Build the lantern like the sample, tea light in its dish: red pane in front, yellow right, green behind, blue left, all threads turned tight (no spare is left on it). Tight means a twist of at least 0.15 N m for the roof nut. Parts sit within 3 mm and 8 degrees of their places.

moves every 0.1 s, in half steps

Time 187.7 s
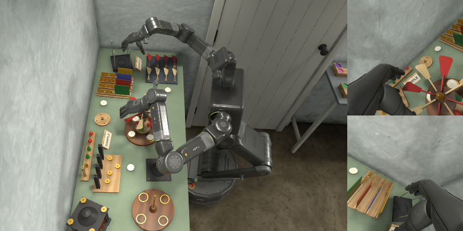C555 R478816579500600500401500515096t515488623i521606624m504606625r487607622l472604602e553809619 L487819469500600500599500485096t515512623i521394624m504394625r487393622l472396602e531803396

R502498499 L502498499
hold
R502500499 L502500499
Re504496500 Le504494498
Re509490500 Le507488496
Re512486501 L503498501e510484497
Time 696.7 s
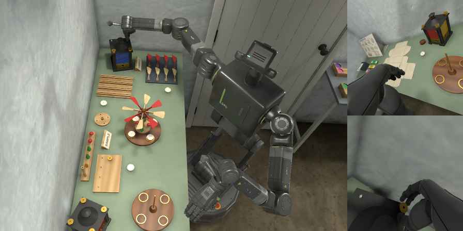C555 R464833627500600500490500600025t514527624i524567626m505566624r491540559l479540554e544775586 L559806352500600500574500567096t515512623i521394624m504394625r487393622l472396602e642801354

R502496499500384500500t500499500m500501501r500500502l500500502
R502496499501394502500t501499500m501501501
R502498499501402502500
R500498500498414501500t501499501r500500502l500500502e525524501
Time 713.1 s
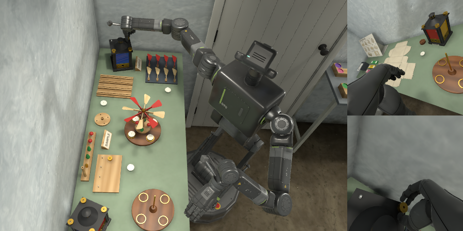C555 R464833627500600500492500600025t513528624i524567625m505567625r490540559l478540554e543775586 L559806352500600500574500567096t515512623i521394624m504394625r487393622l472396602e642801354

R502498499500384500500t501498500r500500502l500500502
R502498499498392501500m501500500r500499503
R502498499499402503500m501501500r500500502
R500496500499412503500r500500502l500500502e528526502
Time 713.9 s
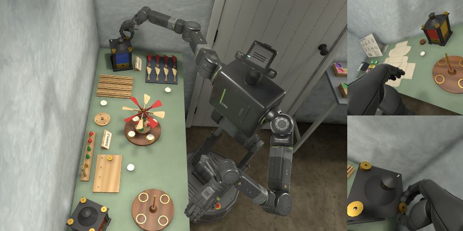C555 R464833628500600500402500519023t515528624i524565626m506566626r491540566l479539559e557782589 L559806353500600500574500567096t515512623i521394624m504394625r487393622l472396602e642801354

R501496497501464502500t500501500m500499500
Rt501511497i499493498m500495498r500500499l500500499
Rt501520494i498490497m500491496r500500497l500500497
Rt501513497i499493498m500494498l501500497
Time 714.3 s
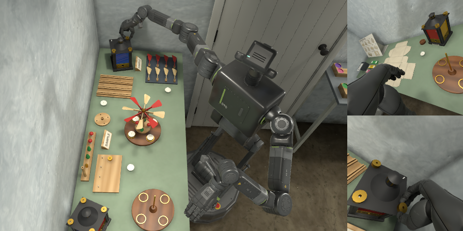C555 R464833628499600500400499503017t516530624i524562625m506563625r491540565l479539559e554783588 L559806352500600500574500567096t515512623i521394624m504394625r487393622l472396602e642801354

R499498498500502500500t500514496i499492498m500494498r499500497
R499498498500526500500t500515495i499491497m499493497r499500497l501501497
R501496497502556499500t500514496i499492498m499494498
R501496497502574499500r500500497
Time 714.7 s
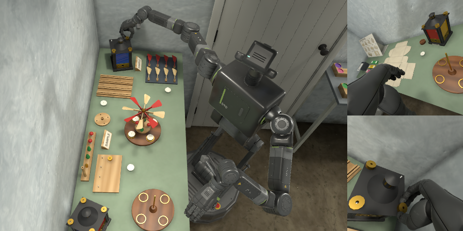C555 R464833628500600500402500521017t515530624i524561625m506563625r490540561l479540555e558782589 L559806352500600500574500567096t515512623i521394624m504394625r487393622l472396602e642801354

R500498496500576500500t501512496i499494498m500495498r500501497l500500498e515470508
R500498496500580500500t502510497i498495498m500496498l500500498e496486502
R500498496500588500500t502509497i498496498r500501497l500500498
R498498496500598500500t503510498i498494498m500494498l500501498
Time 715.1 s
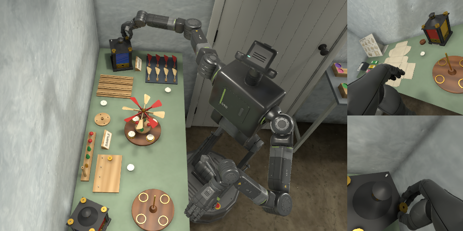C555 R464833627500600500423500563017t514531624i524562625m506563625r490541559l479540553e558777590 L559806352500600500574500567096t515512623i521394624m504394625r487393622l472396602e642801354

R498498496500608500500t503510497r500501498
R498496496500616500500t503513496i499492497m500493497
R498498496500616500500t502512497i499493498m500494498
R498498496500608500500t500505499i500498499m500498499
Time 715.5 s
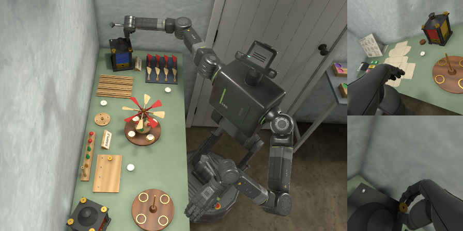C555 R464834628500600500487500599017t515531624i524561625m506563625r490542557l478541552e542774585 L559806353500600500574500567096t515512623i521394624m504394625r487393622l472396602e642801354

R499498494499594498500t500499500i500501500m500501500r500499501
R499498494499568498500i500502500m500502500
R500498496500508500500t501498500i499502500m500502500e487506493
R501496497500450500500t500497500i499503500m500502500e561518537
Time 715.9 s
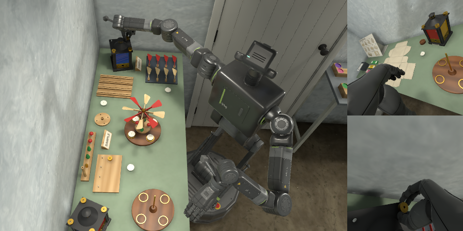C555 R464834627501600501538499592021t515529624i524564625m506566625r490541557l478541552e528772578 L559807352500600500574500567096t515512623i521394624m504394625r487393622l472396602e642801354

R504496498498414501500t500497500i500503500m500502500
R504494500498396501500
R504494498499388503500i500502500m500501500r500500502l500499502
R502496499501384502500t500499500r500500504e593518530
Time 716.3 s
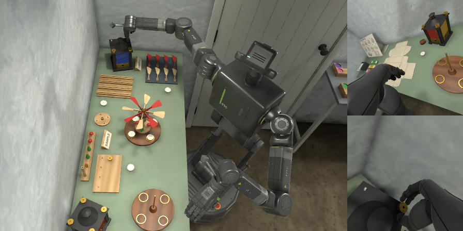C555 R464833627501600500483500598026t514527624i524567625m506568625r490541557l478541552e548775588 L559806352500600500574500567096t515512623i521394624m504394625r487393622l472396602e642801353

R501498497501388502500i500501500l500499505
R499498498501402502500l500499503
R500498500499412503500t501504500i500496500m500496500r500499505l501499506
R500498500498418501500
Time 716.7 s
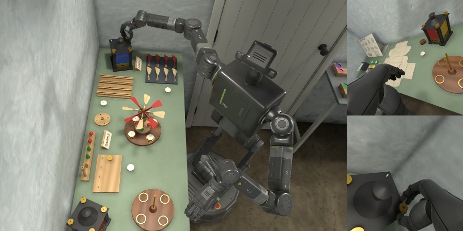C555 R464833627500600500417500556026t514526624i524567625m506567625r490540562l478539557e559778590 L559806353500600500574500567096t515512623i521394624m504394625r487393622l472396602e642801354

R500496500498422501500i500496500m500496500r500500504e488534490
R499496498501422502500t500503500i500499500m500497500
R501498497501450502500t500509498i499496499m500496499r500501500l500501499
R500498496503506501500t501521493i498490497m500491496r500500497l500500497
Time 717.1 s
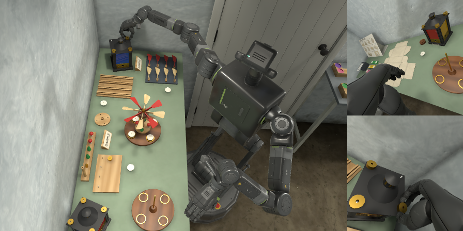C555 R464833628500600500401500511019t516529624i524564625m506563625r490540566l479539560e556784588 L559806353500600500574500567096t515512623i521394624m504394625r487393622l472396602e642801354

R500498496502554499500t502531487i498485495m500487494l501500497
R501496497500574500500t502529488i498487495r500500497l501500497
R499496498500578500500i498487496m499486494r500500497l501501497e503474505
R498498496500584500500t503526490i498488496
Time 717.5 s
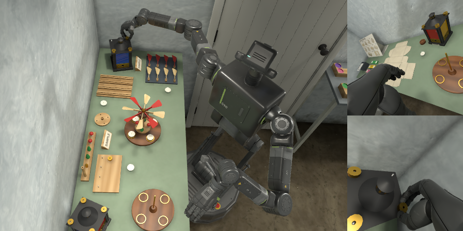C555 R464834627500600500414500551016t515532624i523562625m506563625r490540562l479539556e560779590 L559806352500600500574500567096t515512623i521394624m504394625r487393622l472396602e642801354

R498496496500592500500t502524491i499489496m499488495r500500497l500500498e469486496
R498498496500604500500t502521493i499490497m500490496r500500497l500500498
R498498496500612500500t502518494i499492498m500491497l500500498
R498498496500618500500t502516495i498494498m500492497r499501497l500501498
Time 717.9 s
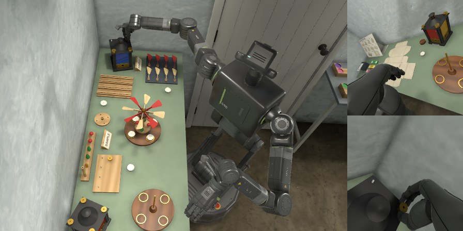C555 R464834627500600500467500594016t515531624i524561625m506563625r491540559l479540553e550776588 L559806353500600500574500567096t515512623i521394624m504394625r487393622l472396602e642801354

R498498496500614500500t501509498i499496499m500495499r500500499l500500499
R498498496499602498500t500501500i500499500m500499500r500500501l500500501
R500500496499590498500t500499500i501501500m500501500
R500498496499540498500i500502500
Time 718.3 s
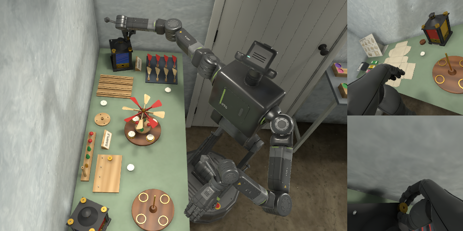C555 R464834628500600500537500593019t514530624i524562625m506564626r491540559l479540553e529773578 L559806352500600500574500567096t515512623i521394624m504394625r487393622l472396602e642801354

R500496496500476500500t501499499i500502499m500502499e529512517
R503496496500428500500t500497500i500502500m500501499
R505496497499402503500t500496500i500503500m500503499
R504496500500390500500t500497500
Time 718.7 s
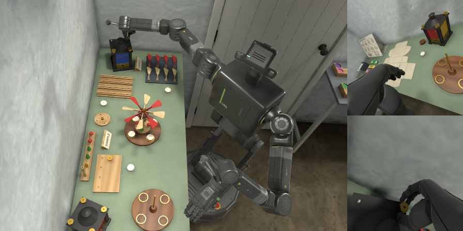C555 R464834627500600500502500600024t515527624i524565625m506567625r490540559l479540554e541775585 L559806352500600500574500567096t515512623i521394624m504394625r487393622l472396602e642801354

R504496500500384500500m500501500r500500501l500500501
R499496498500386500500i500501500r500500502l501499502e582518521
R499496498499396503500i500501500l500499504
R499498498499408503500t500501501i500499501r500500506l500499505
